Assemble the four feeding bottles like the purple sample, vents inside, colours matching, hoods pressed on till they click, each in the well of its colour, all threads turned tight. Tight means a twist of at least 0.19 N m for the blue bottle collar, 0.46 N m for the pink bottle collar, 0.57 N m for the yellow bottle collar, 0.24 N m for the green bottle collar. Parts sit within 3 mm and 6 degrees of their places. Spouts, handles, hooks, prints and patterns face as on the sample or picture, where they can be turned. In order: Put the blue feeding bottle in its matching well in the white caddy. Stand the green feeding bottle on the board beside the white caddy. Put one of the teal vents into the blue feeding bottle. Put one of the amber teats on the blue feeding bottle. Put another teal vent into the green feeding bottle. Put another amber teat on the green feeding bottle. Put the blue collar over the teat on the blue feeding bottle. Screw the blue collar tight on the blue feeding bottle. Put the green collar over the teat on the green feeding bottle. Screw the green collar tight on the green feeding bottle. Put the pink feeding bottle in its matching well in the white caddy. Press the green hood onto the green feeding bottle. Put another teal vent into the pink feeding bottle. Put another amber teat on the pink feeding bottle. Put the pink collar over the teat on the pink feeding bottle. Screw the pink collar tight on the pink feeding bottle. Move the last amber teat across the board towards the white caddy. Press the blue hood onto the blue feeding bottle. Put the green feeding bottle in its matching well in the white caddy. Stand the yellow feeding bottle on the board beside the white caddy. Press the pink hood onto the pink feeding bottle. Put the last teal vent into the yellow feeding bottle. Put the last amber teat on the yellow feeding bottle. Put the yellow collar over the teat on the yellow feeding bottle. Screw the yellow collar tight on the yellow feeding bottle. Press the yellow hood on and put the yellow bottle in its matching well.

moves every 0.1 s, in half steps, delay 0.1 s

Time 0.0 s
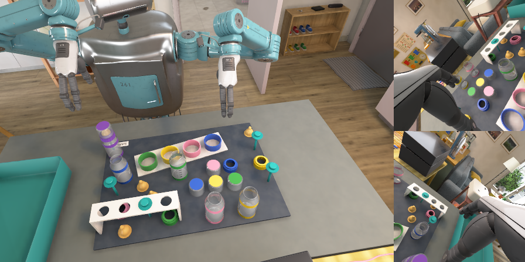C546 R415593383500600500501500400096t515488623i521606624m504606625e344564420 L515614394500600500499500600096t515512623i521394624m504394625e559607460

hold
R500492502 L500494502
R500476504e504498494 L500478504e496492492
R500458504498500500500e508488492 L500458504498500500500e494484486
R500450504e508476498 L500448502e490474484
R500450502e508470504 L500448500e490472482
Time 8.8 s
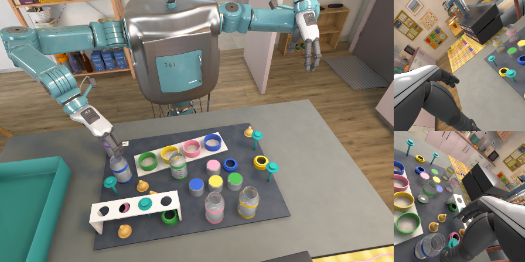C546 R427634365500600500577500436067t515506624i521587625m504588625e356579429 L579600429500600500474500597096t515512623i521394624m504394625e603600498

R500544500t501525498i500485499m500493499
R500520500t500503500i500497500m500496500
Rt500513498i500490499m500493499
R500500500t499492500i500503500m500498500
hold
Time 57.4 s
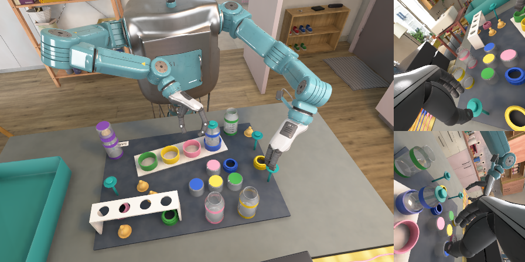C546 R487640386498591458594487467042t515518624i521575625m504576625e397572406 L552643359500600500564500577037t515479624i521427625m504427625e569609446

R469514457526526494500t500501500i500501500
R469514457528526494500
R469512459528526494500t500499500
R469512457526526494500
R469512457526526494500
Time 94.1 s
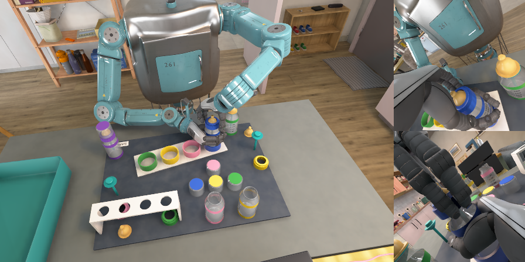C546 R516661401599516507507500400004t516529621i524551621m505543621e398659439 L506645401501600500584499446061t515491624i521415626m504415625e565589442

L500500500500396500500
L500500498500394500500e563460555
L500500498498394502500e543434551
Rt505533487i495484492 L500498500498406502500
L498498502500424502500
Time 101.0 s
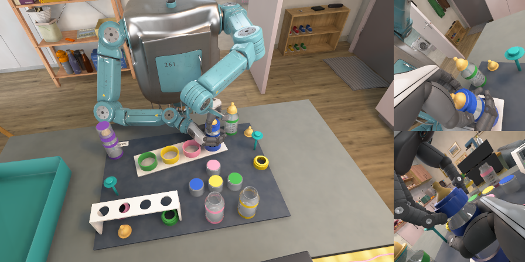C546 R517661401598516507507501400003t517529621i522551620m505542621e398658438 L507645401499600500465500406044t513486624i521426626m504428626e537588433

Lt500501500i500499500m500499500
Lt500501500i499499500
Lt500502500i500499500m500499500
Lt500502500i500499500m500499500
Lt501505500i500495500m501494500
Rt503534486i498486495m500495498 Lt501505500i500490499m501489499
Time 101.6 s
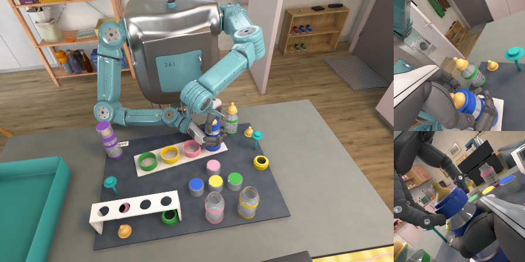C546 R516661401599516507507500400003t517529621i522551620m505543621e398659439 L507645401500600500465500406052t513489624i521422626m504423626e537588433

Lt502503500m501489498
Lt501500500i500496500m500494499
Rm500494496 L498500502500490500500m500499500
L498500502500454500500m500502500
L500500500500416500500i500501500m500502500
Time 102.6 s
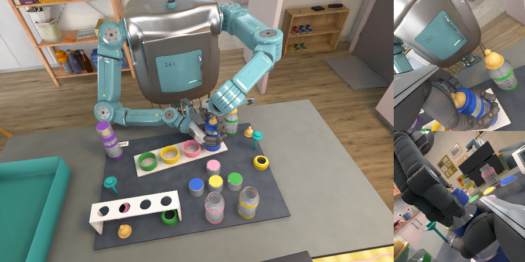C546 R517661401599515507507500400003t515529620i522552621m505541620e398659439 L506645401501600500566499425061t515491624i521416625m504415625e558592438

L500500498500396502500e591488550
Ri497487494m501493495 L498500498500394502500
L500500500500394502500e573470557
L500500500498398500500
L500498500498402500500
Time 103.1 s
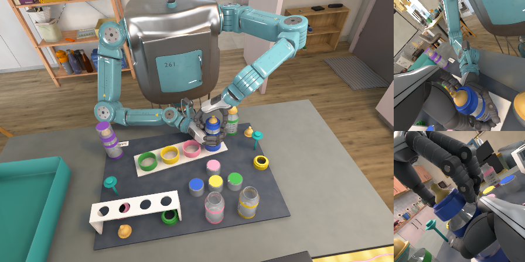C546 R517661402599516507507500400002t515529620i526550620m505541619e398659439 L506645401501600500600499509061t515491624i521416625m504415625e578585451

L498498500500416502500e515430532
L498500500500430502500
L500500500500436500500
L500500500500438500500e482448506
Rt505534486i494487494m501493495 L498500500502440502500e496488502
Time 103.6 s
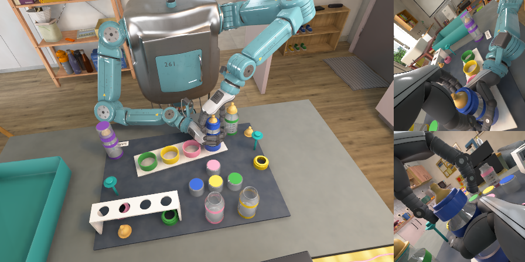C546 R517661401599515507507501400002t515529620i526550620m505541619e398659439 L506645401501600500573499568061t515491624i521416625m504415625e577567456

L500502498500440502500e508524496
L500500496500438500500e510542488
Ri498487495m501493496 L500498496500422500500e494540478
L502498498500404500500
Rt503533487i500488496 L500498498498396500500
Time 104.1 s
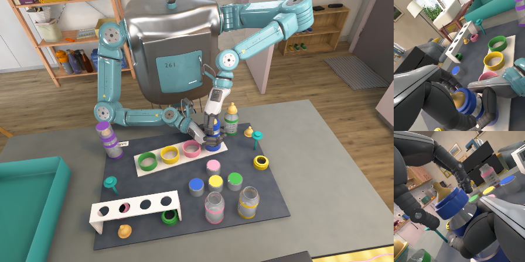C546 R517661401599516506507500400002t516529620i517552621m505540618e398659439 L506645401500600501516499599061t515491624i521416625m504415625e575574452

L500500498498394500500e425492447
L502502498500394498500
L502500500500400498500
L500502502500436498500
hold
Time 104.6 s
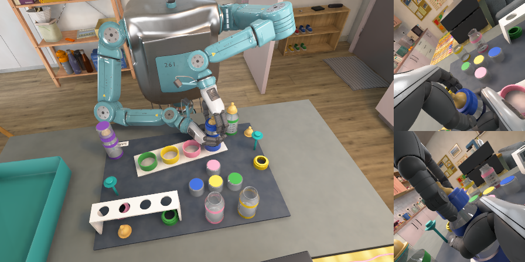C546 R517661401599516507507500400002t516529620i517553621m505540618e398659439 L506645400500600499438501578061t515491624i521416625m504415625e557575441

L500500502502496500500
hold
L500500500500500500500
Rt502533487m501492495 Le494492500
hold
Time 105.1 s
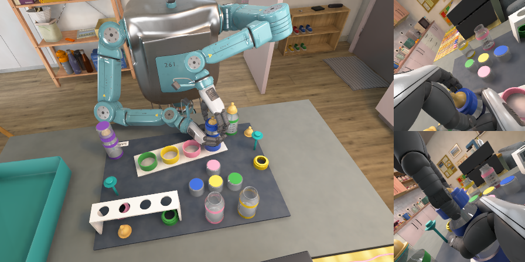C546 R517661401599516507507499400002t516529620i517553621m505540618e398659439 L507645401500600500436500577061t515491624i521416625m504415625e557574441

hold
hold
Lt500494500i500505500m500505500
Rt501532487i503485494
Li500505500
Lt501500500i500505500m500504500
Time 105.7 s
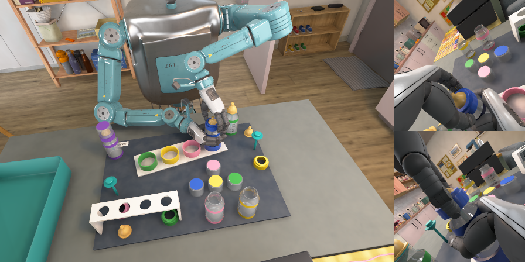C546 R517661401599515507507500400002t515529620i523552622m505540618e398659438 L507645401500600500436500577054t514488624i521420625m504420625e556574441

Ri495488495 L500500498t501500500i500505500m500504500
Li500505500m500504500
Li500505500m500504500
Li500505500m500504500
Li501500500m500504500
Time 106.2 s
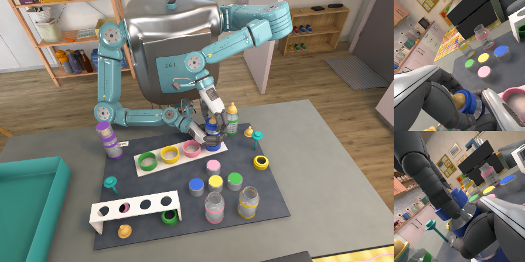C546 R517661401599515507507500400002t514529620i522552621m505540618e398659438 L507645400500600500436500577049t514490624i521427626m505426625e556574441

Lm500504500
Lt501497500i500502499m500499500
Rt503532488i498486494m501491494 Lt502483499i499511498m500503499
Lt503468494i499520495m500508497
Lt504459489i499526492m500513496
L500500500500522500500
L500500498500564500500t503460488i499526491m500514496
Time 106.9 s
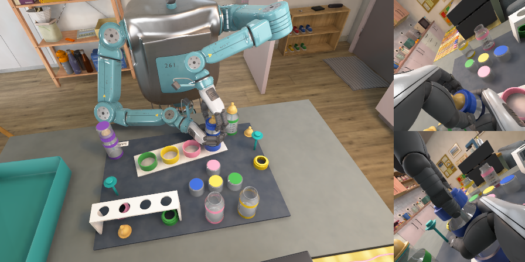C546 R517661401599515507507501400002t515529620i524551621m505540618e398659438 L506645401500600500437500578044t515487624i521428625m504428624e558574441

L500502498500594500500e577500543
L500502500500606500500
L498502500500608500500e579508555
L500502500500608500500
Rt504533487 L502502502502600500500e541490539
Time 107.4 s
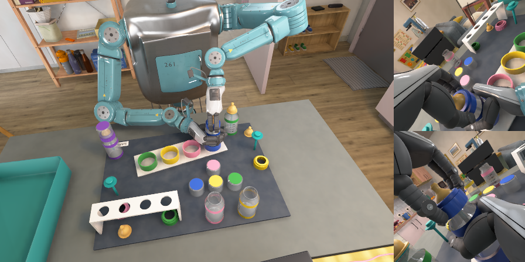C546 R517661401599516507507501400002t515529620i524551621m505540617e398659439 L506645401501600500517500598044t515487624i521428625m504428625e576575453

L502502502502584500500
L502502500502572502500
L502500498502570502500
L502500498500570500500e514548498
Rt504533488i495486494m501491494 L502500498500568500500t500460488i499526492m501513496e514578492
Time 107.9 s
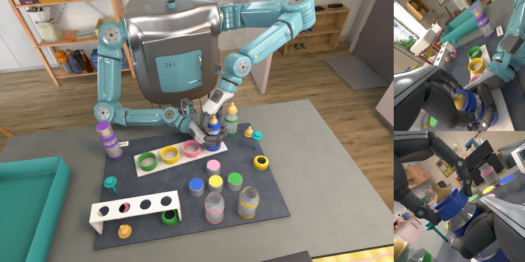C546 R517661401599516507507501400002t516529620i524551621m505540617e398659438 L506645401500600500578500562044t516487624i521428625m504428625e581578456

L504500500502574500500e502590482
L504502500502586498500
Ri493485493 L504502498500598498500
L504502498500604498500
L504500498502608498500e423518443
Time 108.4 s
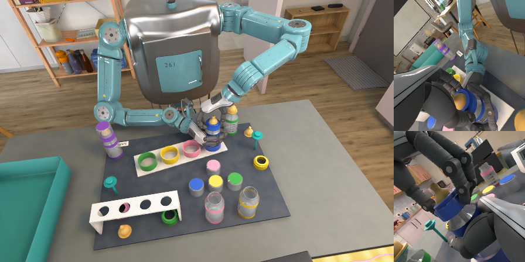C546 R517661401599516507507501400002t516529620i523552621m505540617e398659438 L506646401500600499600500492044t516486624i521428625m504428625e575595448

Ri499487495 L504500500502608498500
L502500500500608498500e405494446
L504502500500608498500
Ri497485494m501491494 L502500498500596498500t498461488i499528491e411486464
L502500498500558496500
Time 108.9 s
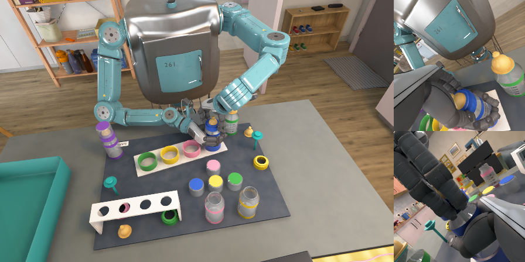C546 R517661401599516506506500400002t517529621i523552621m505539617e398659439 L506646402499600500552501414043t520485624i520426626m504429625e552595436

Rt502533487i496484493 Lt490462488i501530490
hold
Lt486462488m502511497
Rt502529490i498486494m501492495 L504500500500506498500t491465490i501527492m501510497
Rt501514497i500494498m500496498 Lt493484498i501513498m501504499
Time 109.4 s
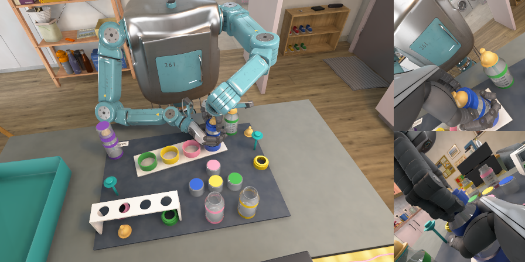C546 R517661401599516504504500400001t517529620i521552621m505539617e399659439 L506646401499600500539500408042t524485624i520426626m503430624e550595435

Rt500499500i502500500m500501500 Lt500501500i499500500m499500500
Ri503501500 Li500499500m500499500
Rt500500499i501501500m500501500 Lt500502500i500499500m500498500
Rt500501500i500501500m500501500 Lt499502500i500499500m501498500
Rt500498500i500504501m500506501 Lt500504500i500497500m501496500
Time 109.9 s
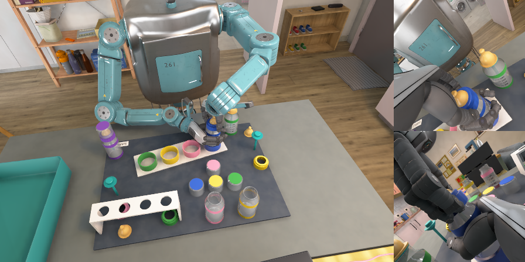C546 R517661401599516506506500400009t517525621i522556622m505542618e398659439 L506645401500600500537500407047t525487624i519423626m502428625e549594435

Rt499490503i500515503m499524505 Lt496506500i501492499m501489500
Rt498482503i500525503m498535506 Lt494509500i502486499m501481500
Rt498475502i499532501m499531505 Lt493510500i502486500m501481500
Rt499478500i499524499m500527502 L500500500t494507500i501492500m501489500
Rt500489500i499511500m500516501 Lm500497500
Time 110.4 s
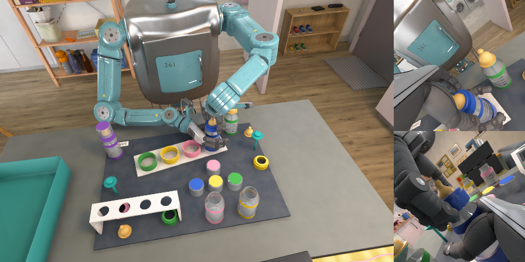C546 R516661401599516507507500400062t515504624i522585625m504577624e398659439 L506646401500600500536500407075t518497625i521408626m504408625e549594435

Rt500497500i500501500
hold
Rm500502500
hold
hold
R490494498500500504500 L500488500
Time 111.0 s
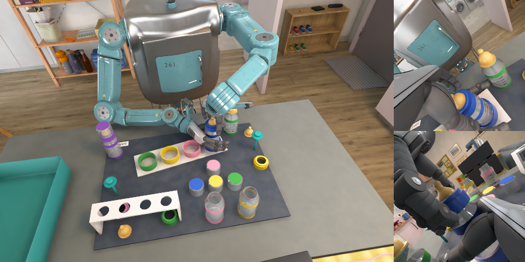C546 R516661401599516507507500400078t515497624i521590625m504590625e398659439 L506646401500600500536500407078t516500624i521408625m504407625e549594435

R476488498500500510500 L500472500
R460480497498500518500t500501500 L500460500504492500500
R450472495496500526500t500503500 L502458500508484502500
R452466495497500534500t500504500e457426433 L506468500512474502500
R458466497499500538500t500504500 L510480502516468502500
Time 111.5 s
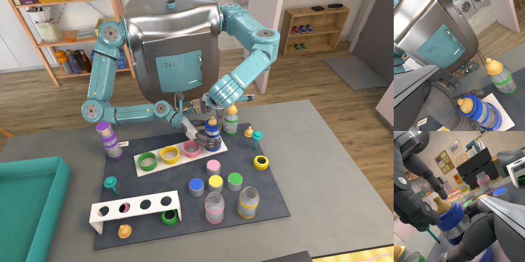C546 R506656400594534506506500400075t515500624i521590625m504590625e388648428 L507637402499600505546505411078t516500624i521408625m504407625e550591435

R464466497497498538500t500504500 L512490504518466502500
R464470497497498538500 L514496506520466502500
R454484489496506528500 L514498508518464502500e530506509
R440502475494516510500 L516498508518464502500
R433518465492526496500e451506531 L518498508518464502500
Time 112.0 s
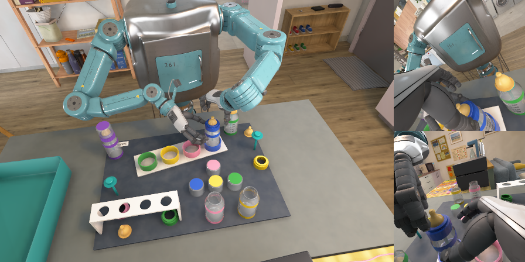C546 R494652397582557500501498400072t515503624i521590625m504590625e382635420 L510635404494598520571518432078t516500624i521408625m504407625e557593438

R437526461492530490500 L518500508518466504500
R447526459492534488500 L520502510518466504500
R457522459492536488500 L520504512518464502500
R467518459494538490500 L520502510518464502500
R475514460494538494500e520530514 L520504510518466502500
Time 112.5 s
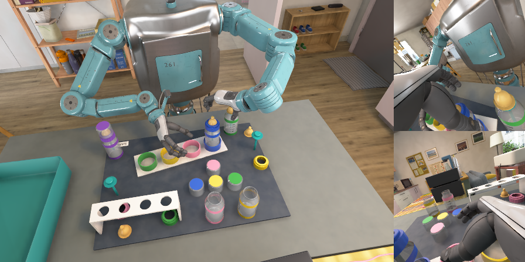C546 R480657386583548471471493405072t515503624i521590625m504590625e376642429 L515635407484593533588529462078t516500624i521408625m504407625e568597443

R479512462496538496500e532528507 L522504512518466502500
R483508464496538496500e538530505 L522506512518464504500
R487506464498538496500e546530503 L522506512518464504500e545526539
R491504462498538498500e552528501 L522506512518466502500e541534541
R493504460498538498500e558524499 L522506512518466502500e541528543
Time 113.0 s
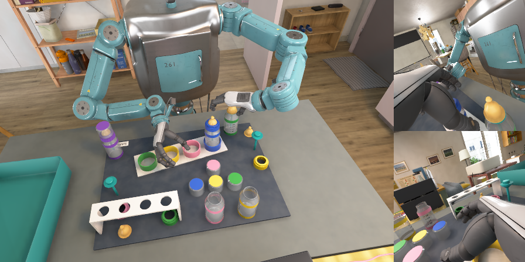C546 R476659375569544443440491420072t515503624i521590625m504590625e386649430 L520636410470587540594534497078t516500624i521408625m504407625e580603453

R493502462500540498500e560520497 L522506514518464502500
R491500462502540498500e562514495 L522506514518464504500
R491500460502538500500 L524508514518464504500
R491500458502538500500 L522508512518466502500
R489498458502538498500e568516507 L520508512518466502500
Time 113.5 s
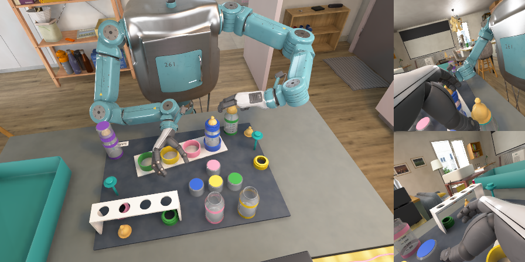C546 R472659364546544423416493446072t515503624i521590625m504590625e402653429 L525638413456579542589533532078t516500624i521408625m504407625e590606465

R487498458504538498500e568518513 L520508512518466502500
R483500458506538498500e570512511 L520510514518464502500
R481498456506538498500e566498501 L520510512518464502500
R477500454506538496500e558484489 L518510512518464504500
R473500452506536496500 L516510512518466504500
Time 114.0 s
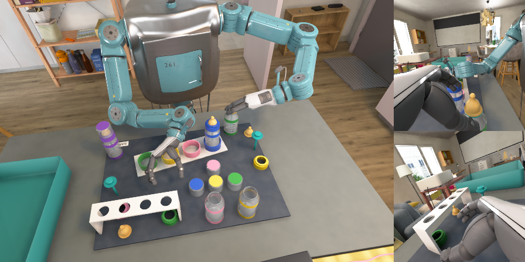C546 R466659352519547414403497477072t515503624i521590625m504590625e419654430 L530640416441572538573526564078t516500624i521408625m504407625e597606479

R471500452506536496500 L516512512518466502500
R475498462504528498500 L514514510518464502500
R484498474504520498500 L512516508518464502500
R490500486502510498500 L510518508518466502500
L506522506518466502500
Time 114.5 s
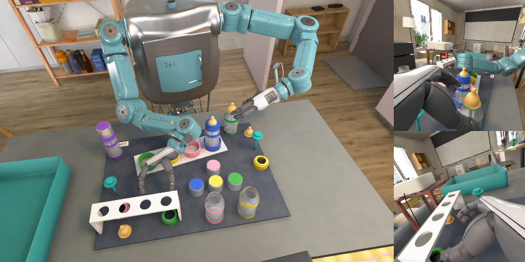C546 R460659343501550414400500499072t515503624i521590625m504590625e428648425 L533644418430565528548514587078t516500624i521408625m504407625e601605491

L502522504518464502500
L498524504518464502500
L494526502516470508500
L488530502514478516500
L480532504512488526500
